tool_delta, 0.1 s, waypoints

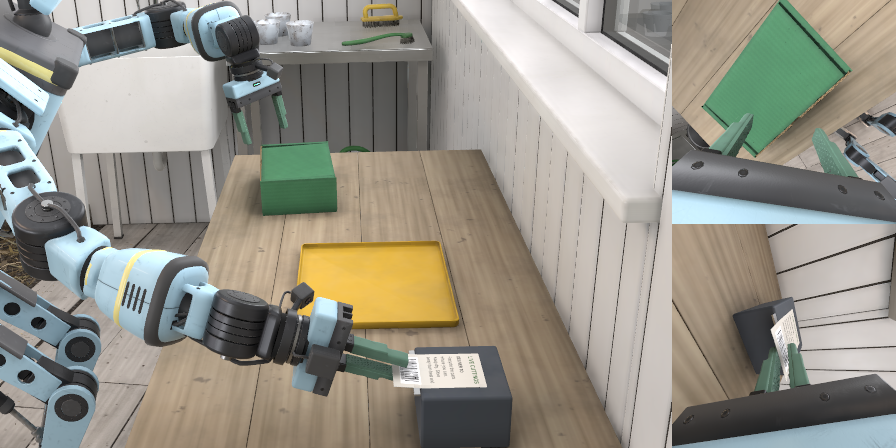R 59 585 900, 95 31 -1, 31 -95 -1, 12. L -167 521 1728, 21 98 2, -80 18 -57, 83. Base. Camera 669, -1 40 92, 100 3 0

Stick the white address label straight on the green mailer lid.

R500500500500500500488 L500499500 B500500500
